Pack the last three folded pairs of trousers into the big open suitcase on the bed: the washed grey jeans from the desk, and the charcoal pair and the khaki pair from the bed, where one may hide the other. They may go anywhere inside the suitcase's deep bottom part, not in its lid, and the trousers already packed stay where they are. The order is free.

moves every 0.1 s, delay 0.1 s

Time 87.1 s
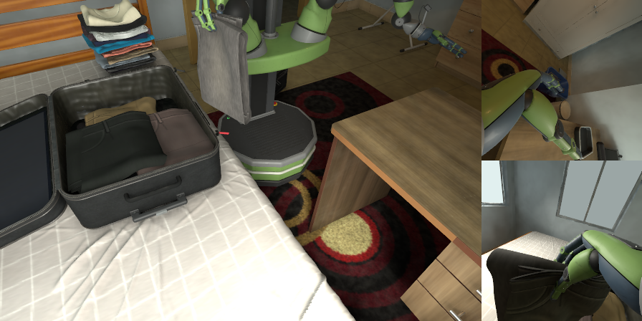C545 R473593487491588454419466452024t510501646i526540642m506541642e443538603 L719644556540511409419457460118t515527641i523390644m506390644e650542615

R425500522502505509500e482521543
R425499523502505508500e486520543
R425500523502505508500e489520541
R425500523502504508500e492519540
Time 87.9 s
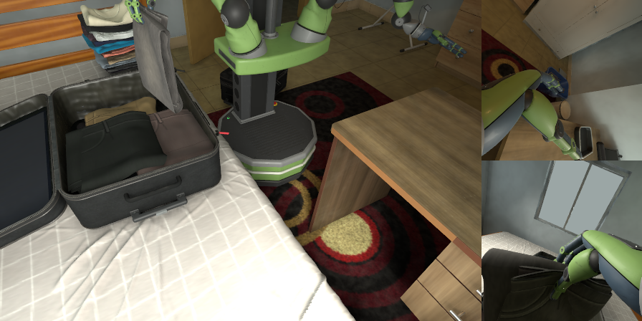C545 R416593503469587461423453457024t509501646i526540642m506541643e435552631 L719644556540511409419457460118t515527641i523390644m506390644e650543615

R424501522502505506500e499513520
R424501522502505506500e499512516
R425501522502504506500e498510512
R425501522502504505500e496509508
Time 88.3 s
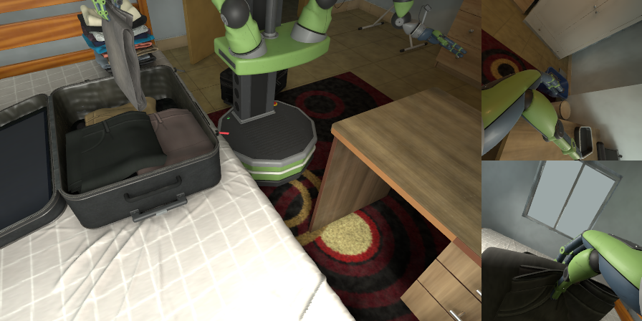C545 R387594510461585465424449460024t509502646i526540642m507541643e434557637 L719644556540511409419457460118t515527641i523390644m506390644e650543615

R425502522502504505500e494508505
R425503522502504505500e492508501
R426505521502504505500e490508497
R429514519502504504500e485512495
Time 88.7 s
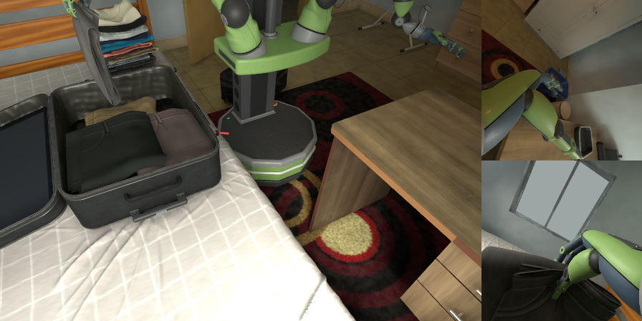C545 R359595518455584470425446461024t509502646i526540642m507541643e431560638 L719644556540511409419457460118t515527641i523390644m506390644e650543615

R434526517502503504500e480518493
R446543512502502504500e475527495
R460556508501502503500e471536497
R476566502e470542499
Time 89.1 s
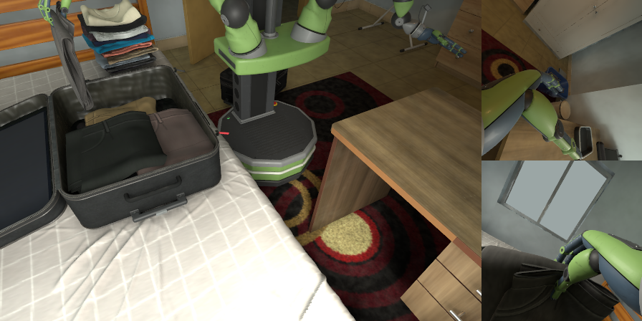C545 R337609524450583474427444462024t509502646i526540642m507541643e422570637 L718644556540511409419457460118t515527641i523390644m506390644e650543615

R487571499500501501500e471547500
R496573498500500500500e475548501
R503572500501500499500e480547502
R513567506502500496500e488538505
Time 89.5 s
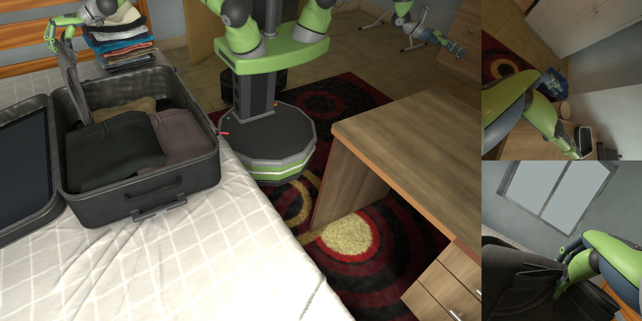C545 R333636524450583474426444462023t509502646i526540642m507542643e412589638 L718644556540511409419457460118t515527641i523390644m506390644e650543615

R523561511503500494500e496527510
R532555516504500493500
R537553519505500492500
R540552520505501491500e505508513
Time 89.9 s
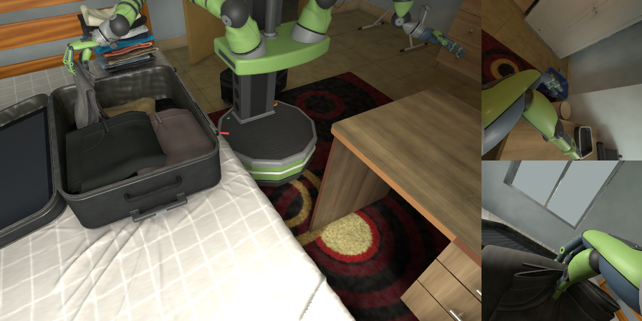C545 R344658528457587478422451460024t509502646i526540642m507541643e411598642 L718644556540511409419457459118t515527641i523390644m506390644e650543615

R540550521505501490500e505510513
R538547519504500490500e505501507
R535543518504500491500e505489503
R533540517504500492500e504490502
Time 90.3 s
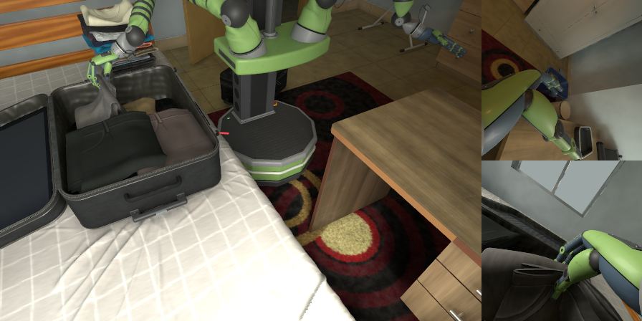C545 R358676536467593483418462458024t510502647i526540642m506541643e413601646 L718644556540511409419457459118t515527641i523390644m506390644e650543615

R533538517504500492500
R533538517504500491500
R533538517504500491500e501492498
R532537516504500492500e500492497
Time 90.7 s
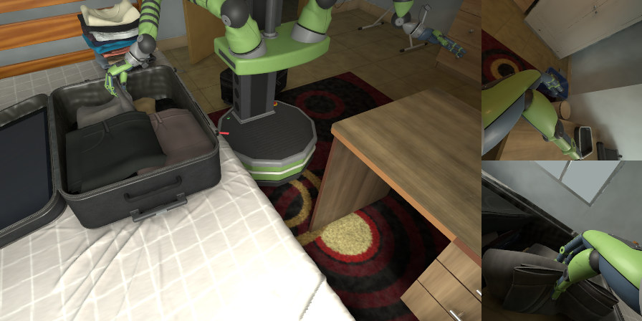C545 R370690542476596487414473456024t510502647i526540642m506541643e413602647 L719644556540511409419457460118t515527641i523390644m506390644e650543615

R531536515504500492500
R526531514504500493500
R521523511503500494500m499492496
R512513506
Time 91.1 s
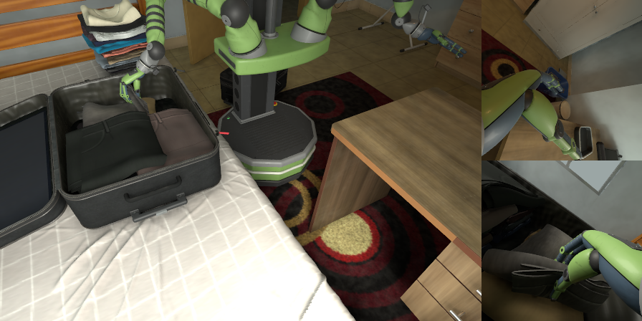C545 R380702548483598491413481455024t510502647i526540642m506541642e413604647 L719644556540511409419457460118t515527641i523390644m506390644e650543615

R506506502
hold
hold
hold
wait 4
